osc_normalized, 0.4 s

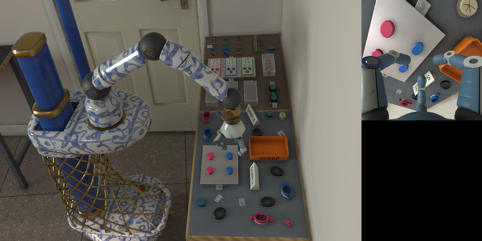R 592 -69 823, 0 0 -100, 98 18 0, 47, tips 0 -31 133, 27 16 133, -27 16 133. Base. Camera 729 -1227 2035, -21 72 -67, 98 18 -11

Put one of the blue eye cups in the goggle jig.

[-0.002, 0.000, 0.001, 0.000, 0.000, 0.000, 0.34, 0.000, 0.000, 0.000, 0.000, 0.000, 0.000, 0.000, 0.000, 0.000, 0.398, -0.441, 0.046]
